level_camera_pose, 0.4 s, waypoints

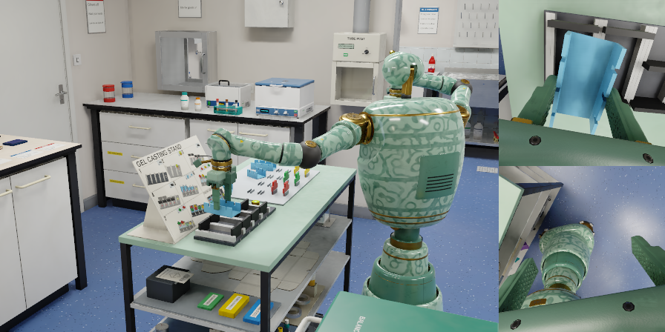R 672 504 2492, 0 100 0, 92 0 38, 110. L -90 621 1712, 0 100 2, 51 -2 86, 56. Base. Camera 741, 0 28 96, 100 0 0
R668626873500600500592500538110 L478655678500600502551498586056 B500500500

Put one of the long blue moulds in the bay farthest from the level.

L475658674499600500542500591051
